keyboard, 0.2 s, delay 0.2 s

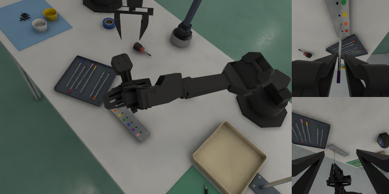R 18 543 603, 5 82 -58, 100 1 10, 66. L -11 587 385, -33 77 55, -86 0 -50, 13. Camera 713, 11 84 53, 99 -14 0

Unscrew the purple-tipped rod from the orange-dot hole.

-
